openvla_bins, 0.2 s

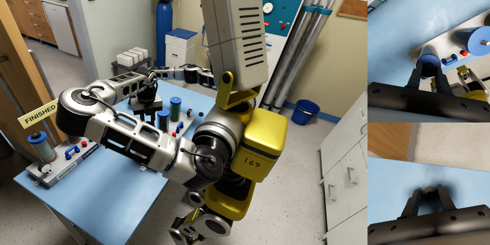R -325 -135 1163, -45 64 62, 12 -65 75, 39. L -149 4 781, -8 75 65, 92 -19 34, 28. Base. Camera 717, 8 -75 -66

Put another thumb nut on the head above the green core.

128 133 132 128 128 128 88 128 128 128 128 128 128 0 128 128 128
